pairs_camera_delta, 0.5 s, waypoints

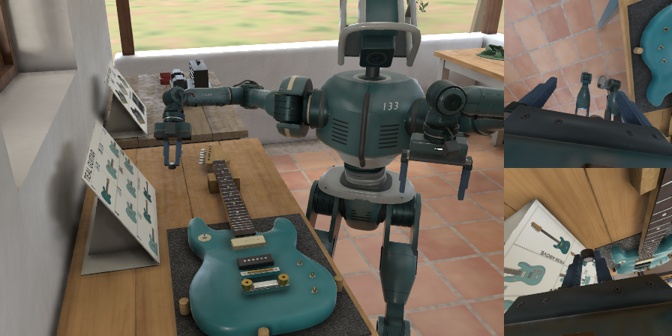R -247 -19 1516, -1 98 -18, 100 0 -4, 23. L 392 48 1073, 2 91 42, -95 -12 29, 110. Base. Camera 745, -2 -91 -42

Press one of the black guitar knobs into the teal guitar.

R: position x=+129 y=+62 z=-137 rotation rx=-0.8 ry=-28.5 rz=-13.3 grip=-23 | L: position x=+0 y=+0 z=+0 | base forward=+0 left=+0 turn_left=+0.0
